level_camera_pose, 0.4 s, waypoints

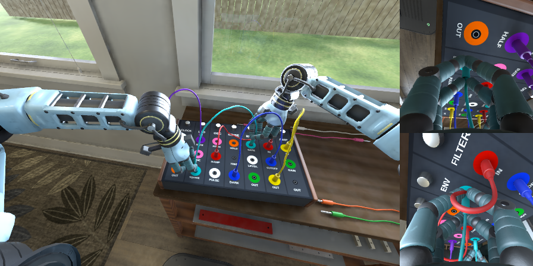R 201 430 375, -25 96 -8, 35 2 -94, 0, tips 19 -8 132, 19 7 132, -19 2 129, -19 -5 130. L -34 433 262, 27 96 3, -9 -1 100, 0, tips 19 3 130, 19 -6 132, -19 -9 130, -19 7 131. Base. Camera 541, 0 74 67, 100 0 0
R550608344475596492535502406000t500500500i500500500m500500500r500500500 L491608316527596503491499600000t500500500i500500500m500500500r500500500 B500500500

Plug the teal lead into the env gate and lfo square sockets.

R551612344476597492534501406000t500539469i500451448m500458455r500543455 L491612316525597502491500600000t500465471i500548447m500546453r500453451
